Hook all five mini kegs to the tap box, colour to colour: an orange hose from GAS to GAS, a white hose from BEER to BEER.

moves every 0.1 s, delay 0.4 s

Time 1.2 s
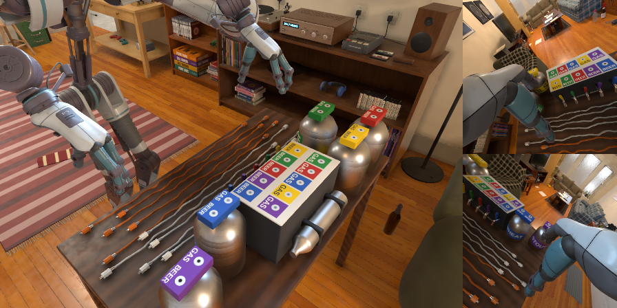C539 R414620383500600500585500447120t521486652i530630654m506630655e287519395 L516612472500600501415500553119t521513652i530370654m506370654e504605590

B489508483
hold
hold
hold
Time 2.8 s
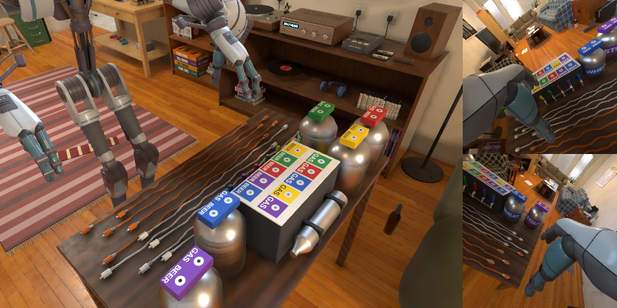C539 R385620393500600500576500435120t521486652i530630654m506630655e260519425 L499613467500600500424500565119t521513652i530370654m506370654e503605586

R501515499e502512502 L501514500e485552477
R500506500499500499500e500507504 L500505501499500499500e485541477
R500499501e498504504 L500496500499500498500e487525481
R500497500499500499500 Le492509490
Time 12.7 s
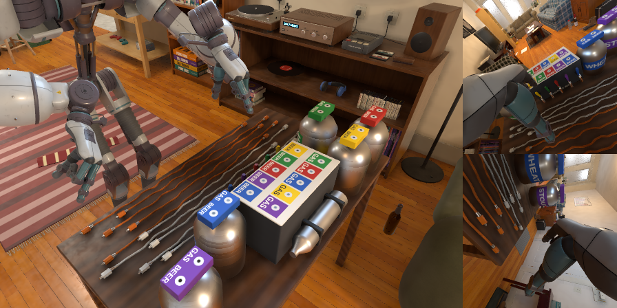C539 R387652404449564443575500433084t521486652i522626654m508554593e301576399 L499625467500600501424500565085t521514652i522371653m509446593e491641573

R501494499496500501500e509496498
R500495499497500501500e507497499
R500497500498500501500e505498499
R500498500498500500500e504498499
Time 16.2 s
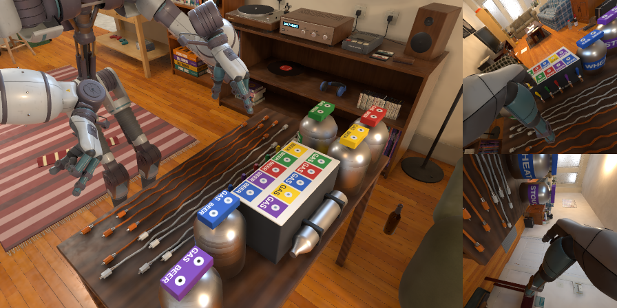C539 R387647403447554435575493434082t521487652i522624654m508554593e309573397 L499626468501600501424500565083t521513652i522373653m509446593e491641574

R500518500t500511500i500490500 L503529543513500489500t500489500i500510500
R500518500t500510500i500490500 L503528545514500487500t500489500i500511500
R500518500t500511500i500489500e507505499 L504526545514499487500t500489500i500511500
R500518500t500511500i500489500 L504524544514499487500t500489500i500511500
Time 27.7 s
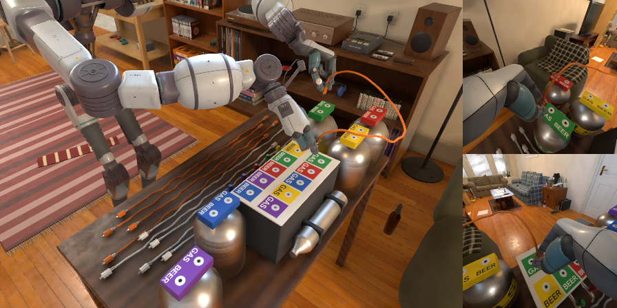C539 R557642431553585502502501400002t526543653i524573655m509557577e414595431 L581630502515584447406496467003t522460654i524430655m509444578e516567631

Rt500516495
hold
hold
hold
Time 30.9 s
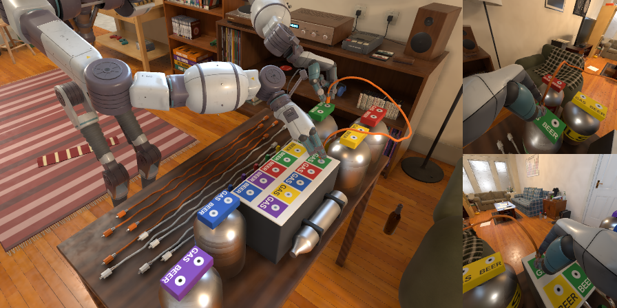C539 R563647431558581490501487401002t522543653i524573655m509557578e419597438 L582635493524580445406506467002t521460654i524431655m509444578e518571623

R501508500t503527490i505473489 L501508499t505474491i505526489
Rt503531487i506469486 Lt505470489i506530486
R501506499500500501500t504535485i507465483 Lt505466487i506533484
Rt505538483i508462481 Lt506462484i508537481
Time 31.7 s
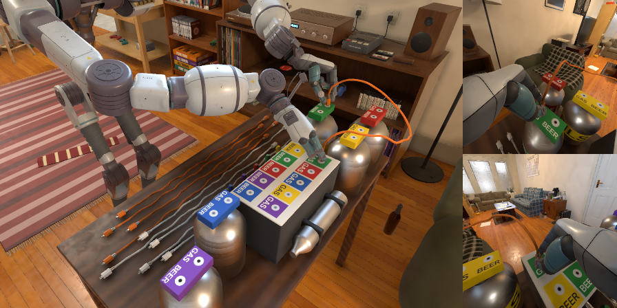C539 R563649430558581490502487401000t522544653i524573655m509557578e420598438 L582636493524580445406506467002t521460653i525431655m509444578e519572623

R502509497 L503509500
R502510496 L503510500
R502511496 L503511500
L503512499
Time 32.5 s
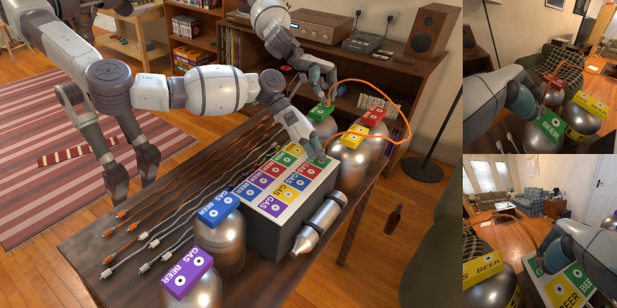C539 R563649430558581490502487401000t522545652i525573655m509557578e420599439 L582637494524580445406506467002t521460653i525431655m509444578e518572623

L504512499
hold
hold
hold
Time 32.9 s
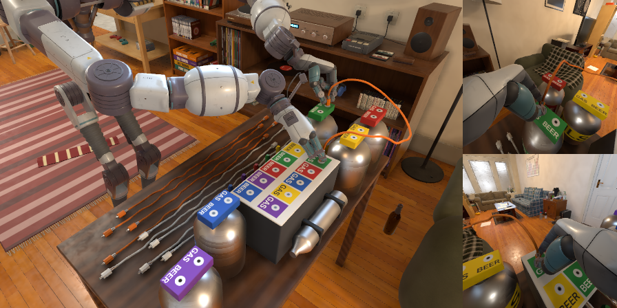C539 R563649430558581490502487401000t522545652i525573655m509557578e420599439 L582637493524580445406506467001t521459653i525431655m509444578e518572623

hold
hold
R503514496 L504514499
R504516496t504538482 L504517499
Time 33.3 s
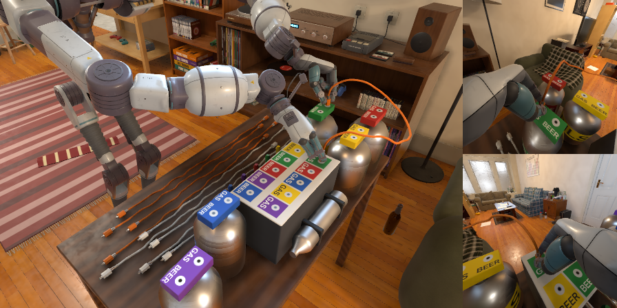C539 R563649430558581490502487401000t522545652i525573655m509557578e420599439 L582637493524580445406506467002t522460653i525431655m509444578e518573623

R504518496500500502500 L504518499502500501500t505458481i508539479
R504516496 L505520498
R504518496 L504518498
R504519496 L504519498
R504520496500501502500 L504520498
R504521496 L504520498502500502500
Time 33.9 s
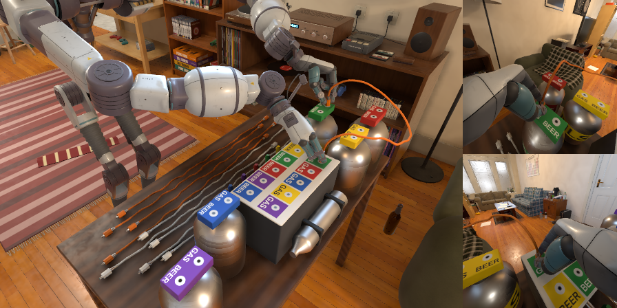C539 R563650430558581490502487401000t522545652i525573655m509557578e420600439 L583638494524580445406506467001t522459653i525431655m509444578e519573622

L504521498
R504521496500500502500
hold
R505521496
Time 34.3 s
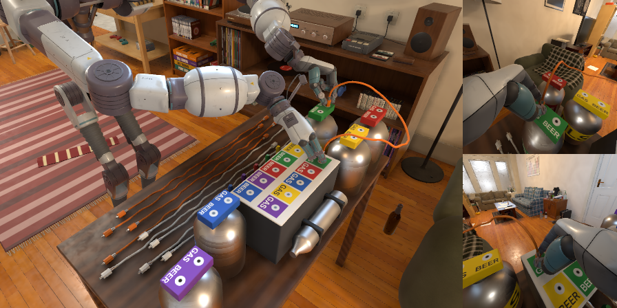C539 R563650430558581490502487401000t523545652i525573655m509557578e420600440 L583638493524580445406506467001t522458653i524430655m509444578e519573622

hold
hold
R503514497t502524491i504474490e500500500 L503514499t502475491i505526489
R502508498500500501500t500504499i500495499e498498496 L501508499501500501500t500496499i501505499
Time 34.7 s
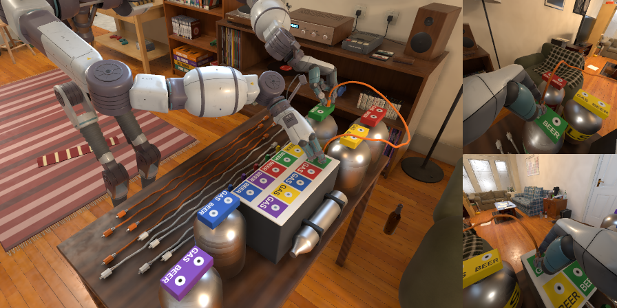C539 R563650430558581491502487401000t524545652i525574655m509557578e420600440 L583638493523580445406505468001t523458653i524430655m509444578e519573622

R502503499500500500500t499500500i499500500e497497496 L500503499t500501500i500499500e500496502
R501499499t499499500i499500500 L499500500500500500500e500495501
R500496500i500500499 L499495500t500501500
R499495500t500499499i500500499 L499494501i500500499
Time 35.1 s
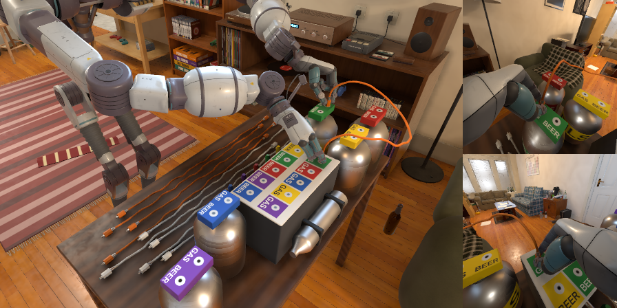C539 R563651430558581491502487401000t524545652i526574656m509557578e419599438 L583638493523580445406505468001t523459653i524429655m509444578e518573623

R495492501t501497499i500503499 L498491504t500503499i500497499
R490491502t500492500i499507499m500499506 L495490509t500507500i499491499m500500502
R485488502t499489501i498510499m500497509 L493487514t499509500i498488499m500502509
R482484502t498488501i497510500m500498509 L491484517t499510501i498489500m500501506
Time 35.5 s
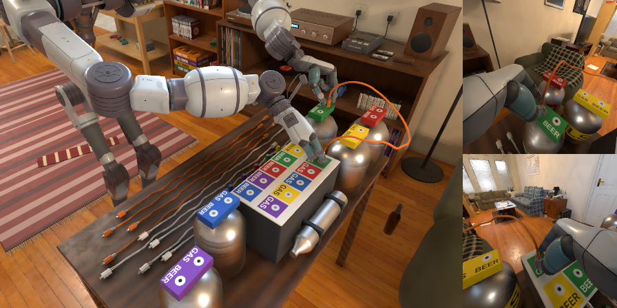C539 R563649430558581491502488401004t523542653i525576656m509557578e419598437 L583637493523580445406505468005t522461653i524427656m509444578e518572624

R476480503m500500507e483491480 L491481519501500500500t499508500i499492500m500501509
R471478503499499502500m500501506e480488477 L489478520502501500500t500504500m500500507
R462480500498498505500m500500503e476487474 L487478522505502499500t500501500
R454487499497497509500m499500502e473488473 L484481524509504499500t500499500
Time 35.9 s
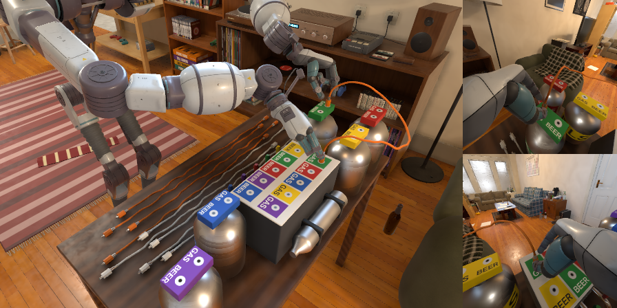C539 R559644431558581491502487401016t523533653i523585654m509554585e415597432 L581631498523580445406505468016t522468653i523417654m509446584e517570630

R449493497495496512500e471488473 L481487526513506498500m500500501
R447499496494496514500m500500501e471488475 L479492527515507497500
R446504495494495516500e472488477 L477499528517507497500
R448506495494495517500e474488480 L477501527518507497500
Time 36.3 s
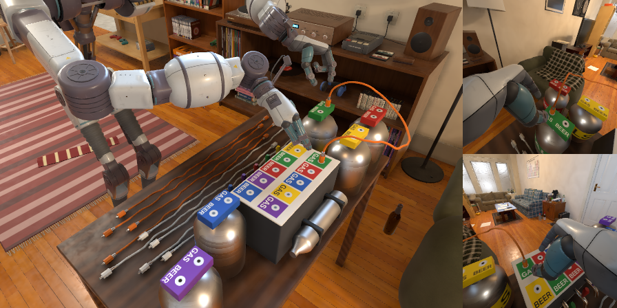C539 R545635432555583490504485401024t522528653i522589655m509554592e405592422 L576622507524582448405508470025t521474653i522411654m509446592e514565639

R450508495494495517500e477488483 L477505526518507497500
R452510495493495517500e479489485 L478508523518508497500
R454511495493495517500e481489487 L479511522518508497500
R456511495493495517500e483489489 L480512520518508497500
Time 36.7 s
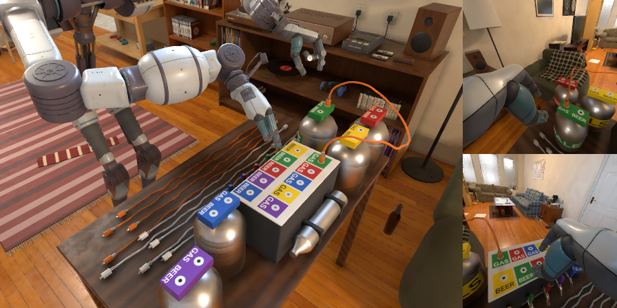C539 R523634430540591485514478403025t521527653i522589655m509554592e393587412 L567619519524591465403518482024t521473653i522411654m509446592e510563647

R457511495493495517500e484490491 L481514520518507497500
R457513495493496517500e485492492 L481516519519507497500m500500501
R458513496494496517500e487492493 L481518517519507497500
R459514496494495517500e487492493 L482519516518508497500
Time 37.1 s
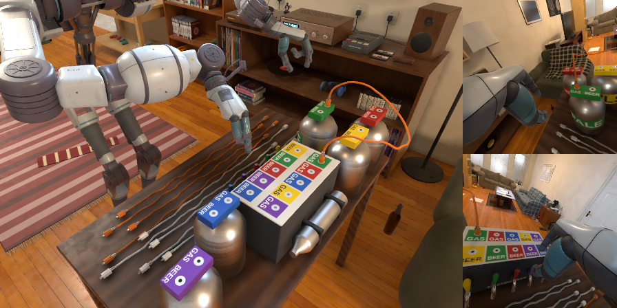C539 R502638428520596478526474407025t521527653i522589655m509554592e384582407 L558622530526595486403526498024t521473653i522411654m509446592e508562652

R459514496493495517500e488493494 L483521515518508497500
R459514496493495517500e489494495 L484521515518507497500
R459515496493495517500e489495495 L484523514518507497500
R459516495493496517500e489496495 L484526513518507497500
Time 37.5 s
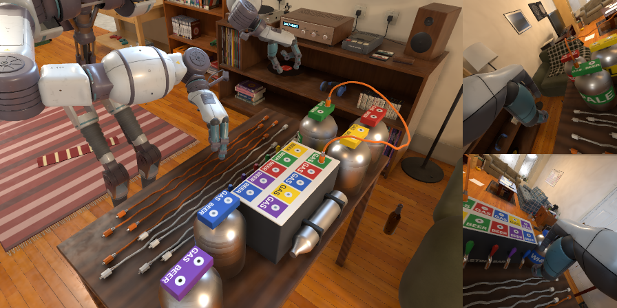C539 R484642427500595470538472412025t521527653i522589655m509554592e377579404 L550629538531595507406529516024t521473653i522411654m509446593e507563653

R458517495493496517500e490497496 L484528512518508497500
R458518496493495516500e489498496 L486529512518508496500
R456520495493495516500e489499496 L487531511518507496500
R455521495493496517500e489501496 L487533510518507497500
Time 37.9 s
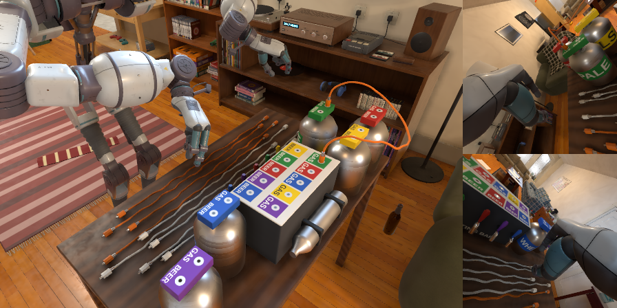C539 R466648425481590460551474418025t521527653i522589655m509554592e372577401 L544637546538589527410528534024t521473653i522411654m509446593e508565651

R453522495493496517500e489503497 L488536508518507497500
R452524494493496516500e489503497 L489538508517507497500
R453527494494496515500e493499498 L490540506516507497500e510513475
R455527495495496514500e501493499 L492538505515506498500e507518478
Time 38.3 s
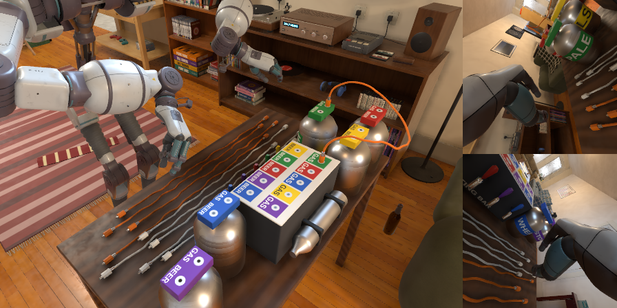C539 R447655423465579449562479424025t521527653i522589655m509554592e367576400 L539649551547577544416523550024t521473653i522411654m509446593e511569645

R461526496495497512500e505493501 L495535504512505498500e504523484
R466528497496498510500e506501502 L496533504509504499500
R475525497497499506500e504506502 L498526501505503499500
R481524497499499504500 L499522500
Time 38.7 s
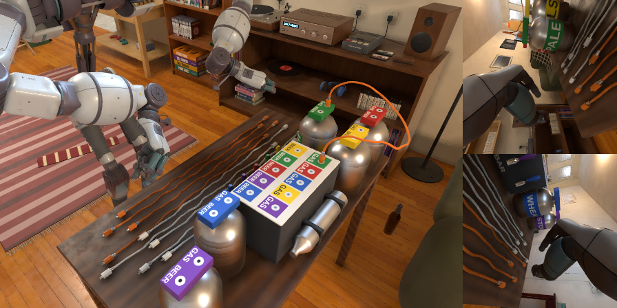C539 R427664420453565440571487430025t521527653i522589655m509554592e364575399 L535663555556562555423513563024t521473653i522411654m509446593e515575635

R487521498 L499518500501500500500
R492516499500500501500 L499512501
R496509500 L500507500
hold
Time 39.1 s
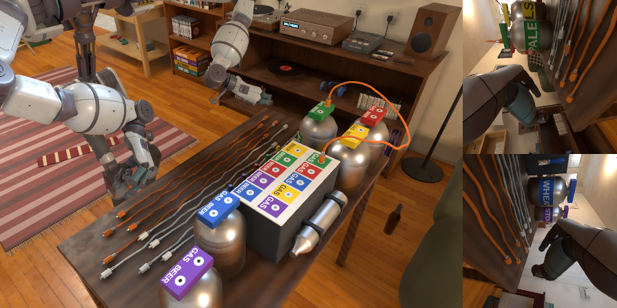C539 R414675419448555435574492433025t521527653i522589655m509554592e365577399 L534675556560554559427507568024t521473653i522411654m509446593e515582630

hold
hold
R500515499500501500500t500501500i500498500 L502515498500499500500t500499500i500501500
R500528498500502500500t500505500i501495500e508519506 L505528496500498501500t500495500i500504500
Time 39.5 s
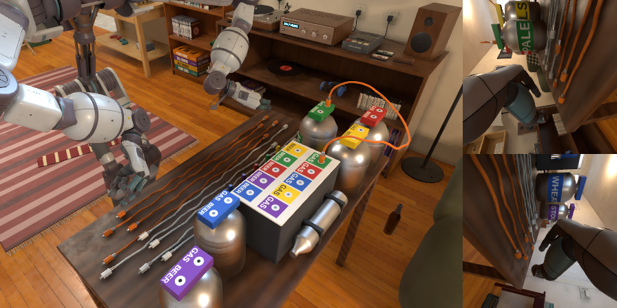C539 R410680418447554435575493434025t521527653i522589655m509554592e365580400 L534680556560554560426507567024t521473653i522411654m509446593e515584628

R500533498500502500500t500508500e509521506 L504533496i501508500
R502525499t500504500i501495500e507515505 L503525497t500496500i501506500e501510487
R501519501t500503500i500495500 L500519500t500496500i501504500
R500513501t500503500i500495500 L499513501i500504500
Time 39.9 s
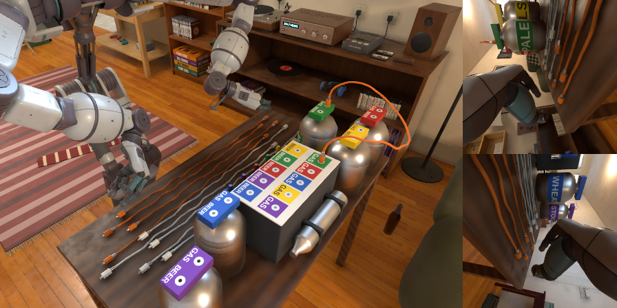C539 R410686418446554436573493432022t522529653i522587655m509554592e366584401 L534686556558554561425506566022t522471653i522412655m509446593e516587626

R499511501 L499511501t500496500
R500508499t500503499i501496499 L501509500t500497499i500503499
R500506499t501513497i502486496m500500497 Lt501485496i502514496m500500497
Rt505523493i504477492m500499496 L500504500t505474492i504524492m500501496
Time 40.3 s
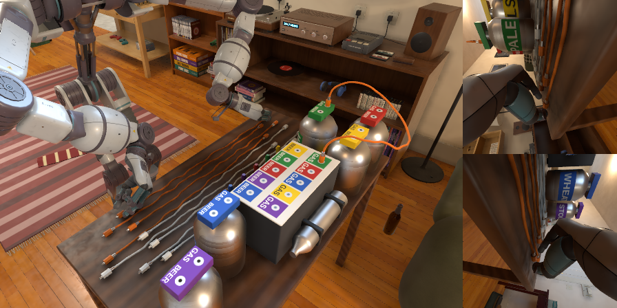C539 R411694418445554436573493432014t522534653i523582655m509554592e368590402 L535694555558554561425506566014t522466653i523418655m509446593e516591621

Rt505523493i504476492 Lt505472491i505527490m500501496
Rt503514496i503481494m500500496 Lt503482494i504521492m500500496
Rt502508498i502485496m500500496 Lt503489497i503516495m500500496
Rt503512496i503481494m500500496 Lt503487496i503518494m500500496
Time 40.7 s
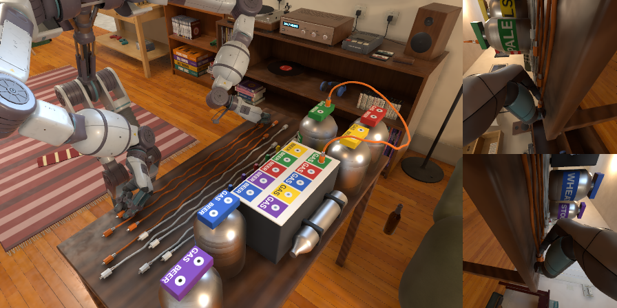C539 R411696418446554436573492432004t520542651i524576654m509554591e368591403 L535696555558554561425507566002t520458651i524425653m509446591e516592621

Rt503513496i503480493m500500496 Lt503486495m500500496
Rt503516495i504478492m500500496 Lt503484495i504520493m500500496
R499503501m500500496 Lm500500496
R499501501m500501497 L500501501
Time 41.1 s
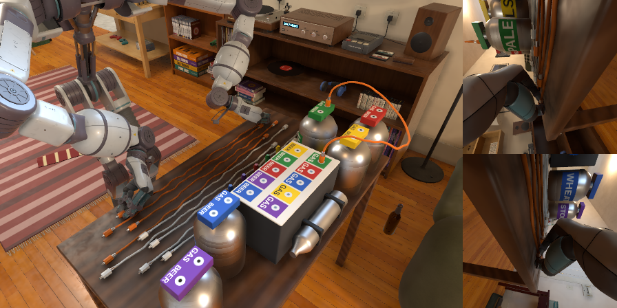C539 R411696418446554435573492432000t520545651i524575654m509554586e369591403 L535696555559554560425507566000t520455651i524425654m509446586e516592621

R499498500 L499498501i503521493m500499498
R499494500 L499495501
R500490500i504478492m500501499e500491498 L500490501t503483494m500498498
R500484500t502511497i502484495m500501498e500487497 L500484500t502488496i502514495e501489505
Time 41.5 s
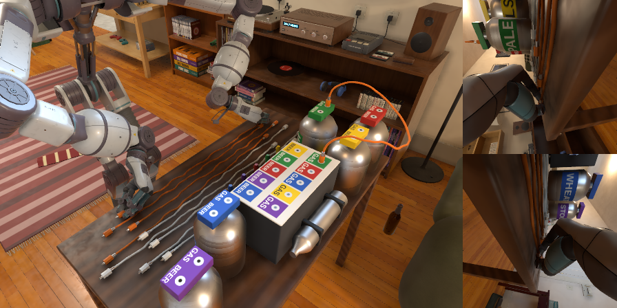C539 R411696418446554435573491432000t520545651i524575654m509554581e369591403 L535696555559554560425507566000t520455651i524425654m509446581e516592621

R500481500t502505499i500491498 L500482500t502495499i501508498e501488505
R500487500 L500487500
hold
R499501500 Lt501491498
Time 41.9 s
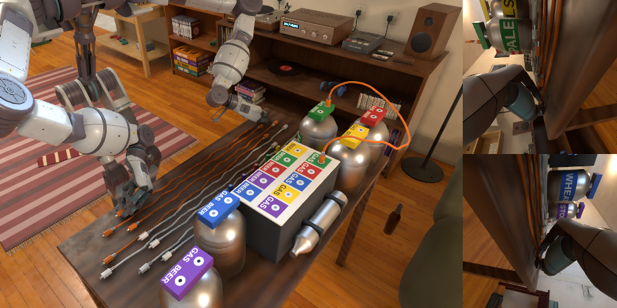C539 R411693418446554436573493432000t520544652i525574654m509555579e368588402 L535693555558554560425506566000t520456652i524426654m509445579e516590623

L501500500
hold
R500500500
hold
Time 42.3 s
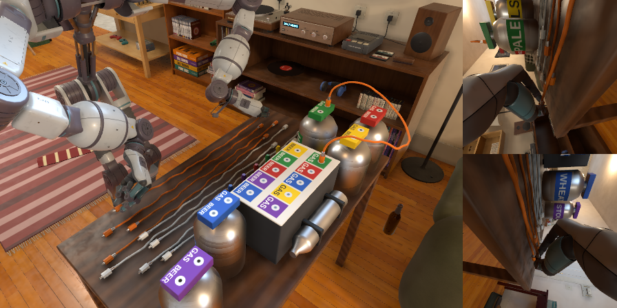C539 R411689418446555436573493432002t521542652i524573655m509556578e367586401 L535689555558555560425506566002t521458653i524427654m509444578e516588624

hold
R501490501 L499491494
R502479502500501499500t502511497i502489496m500500501 L499482486499499500500t502488496i502512496
R503469501502503497500t501512496i502488496 L499473479497498501500t502486495i503514495
R502466500504505495500t501514496i502486496e485479492 L498471475495496503500t502487496i502513496e505489490
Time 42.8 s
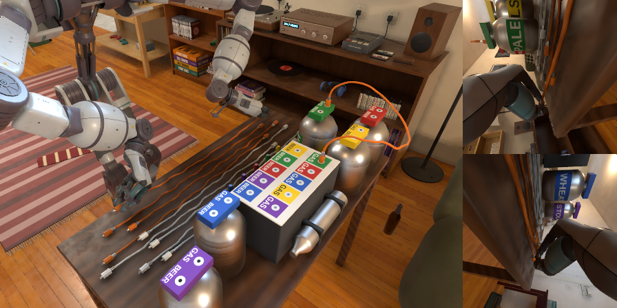C539 R411688418446554436573493432003t521542653i524573655m509556578e367586401 L535688555558554561425506566002t521457653i524426654m509444578e516588624

R503458497505507492500t502514496e478474490 L499465469492494504500e506487488
R504454495507509490500t503517495i503483494e471473490 L501462465490492504500t502486496i502514495e505487488
R504452492508511488500t503520493i503480492e464475490 L503460465488491505500t502488497i502513496e504488490
R504452491508512487500t504523492i504477491e462476492 L504460467487490506500e504487491
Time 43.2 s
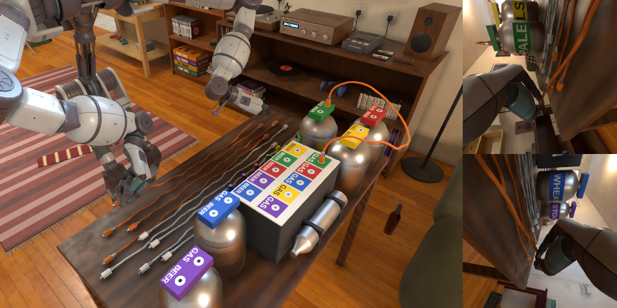C539 R412679418446557438571492430002t520543652i524573654m509556579e363579399 L534681549556557560424507565001t521457652i525427654m509444578e517585622

R504456490509512487500t505526490i505474489e462480493 L504462471487490506500t502487496e503489493
R505457488509511487500t504525491i504476490e463481495 L506462472486490505500e502489494
R504461487509511487500t503518494i502482493m500501499e464484497 L506466474487490505500e503490494
R505462486508512487500t504512496i501487495e466485498 L507465474487490506500e503489494
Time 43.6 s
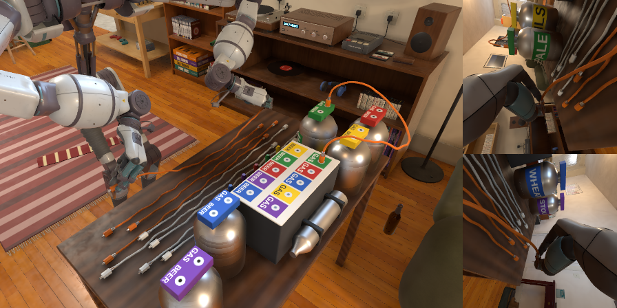C539 R413661417448571452559489420001t520543652i524572655m509556579e349569395 L534666535545569556416511554001t520457653i524427654m509444578e519580617

R505464485508512487500m500500499e469488500 L507466475487491506500e502491495
R507464484508512486500e470489501 L508466475486491505500e502491495
R508465484509511486500e472490501 L508468476486490505500e502491493
R509466484509511487500e474491501 L509469476487490506500
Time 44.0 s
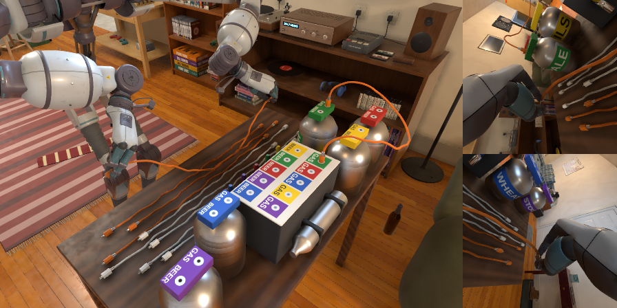C539 R415644413457585470543490410001t519543652i524573655m509556578e334561394 L536651523531582548409512539001t520457652i524427655m509444578e520575615

R510468484509512487500e480491502 L509470475487490506500
R512469483508512486500 L510471473486490505500
R514470483508511486500 L510474471486491505500t502486496i502515495
R516471483509511487500t503515496i502485495m500500501 L510476470487491506500
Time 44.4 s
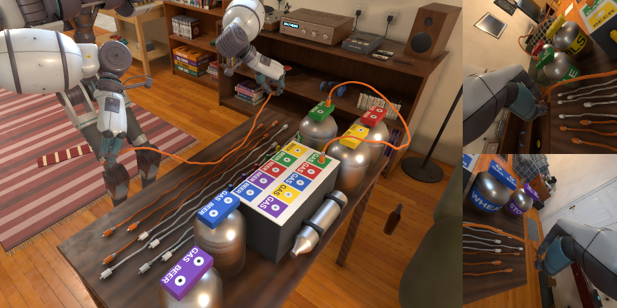C539 R419630407471595487526494404002t520542652i524573654m509556578e322557395 L538638512518592534403510523001t520457652i524427655m509444578e521571612

R520472482509511487500t503514496i502487496 L509477467487490506500t503483494i503518493
R524475482509512486500t503515495i502486495 L509481463486490505500t504479493i504521492
R528478483508512486500t504518494i503482493e506495500 L509485460486490505500t504476491i504524490
R532480484508511486500t504521493i504479492e509496499 L508488457486491505500t504473490i504526489
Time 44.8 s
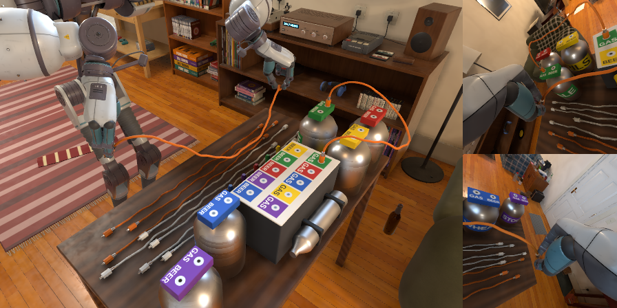C539 R425617401489599502509503400002t520542652i524573654m509556578e316555396 L542626500506598517400505508001t520457652i524427655m509444578e521570606

R538484485508511486500t504524491i504476490e516498498 L507492453487491505500t505471488i506529487e501503467
R542490485508511487500t505527490i505473489e522502499 L506499449487491505500e500506462
R547494486507509489500t506530488i506470487e529501498 L506500446489492504500e497505459
R548501488505507491500e533504499 L503508446491494503500e496508456
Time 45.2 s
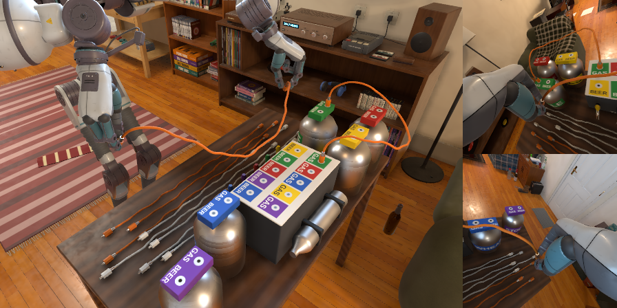C539 R436607394510598514494515401001t520543652i524573654m509556578e319553396 L544619483496600499400496493000t520457652i524427654m509444578e522571596

R548509491502504494500e539504500 L501513445494496501500
R548514492498502496500 L500515446495499499500
R545519494493500495500 L499517448493500495500
R540526496489500493500 L498521453489500492500
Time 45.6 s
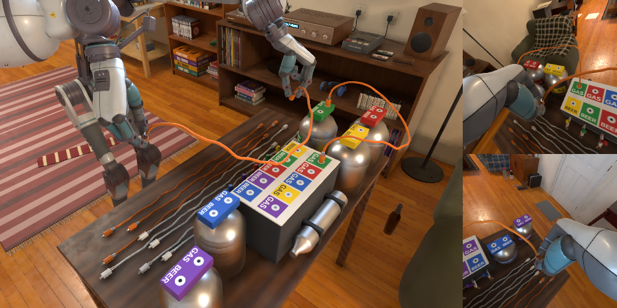C539 R455603388528593522484528405000t519543652i524572655m509556578e330554395 L546618461490598482402486483000t520456652i524427654m509444578e521573579

R532527498486500491500 L496522459486500490500
R525527500485500490500e513514501 L496521465486500490500
R519527500486500491500e509513501 L496522471487500491500e495518492
R515528500489500493500e508515501 L497522475489500493500
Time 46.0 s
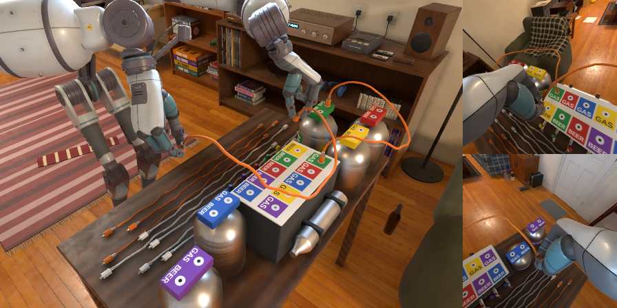C539 R476610384536592516483523404000t520544652i524572655m509556578e345557395 L546625436493595471402488482000t520456652i524427654m509444578e517578562

R510526500491500494500e506515501 L498521480491501494500
R506525501493500496500e504514501 L498523485493501495500
R504519501495500497500t506527489i505473488e503510501 L499518489495500497500
R503513501t505520493i504479492m500500499 L499512493497500498500t505477491i505524490
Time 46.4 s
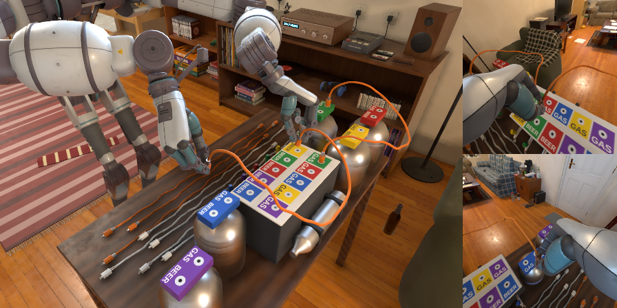C539 R485619382546589501485509402000t520544652i524572655m509556578e350563395 L545632424503590456402495483000t520456652i524427654m509444578e514585558

R501508500499500499500t504513496i502486495 L499507498t504484495i503517494m500499498
Ri501487495 Lt504489497i502513496m500499499
hold
Rt503513496m500500501 Lm500501501
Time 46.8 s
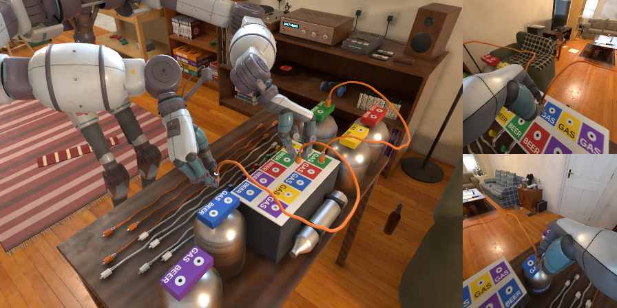C539 R488628382550586494485501401000t520544652i525573655m509556578e352567396 L545640417507585449401498484000t520456652i524427654m509444578e512591555

L500501500
hold
hold
hold
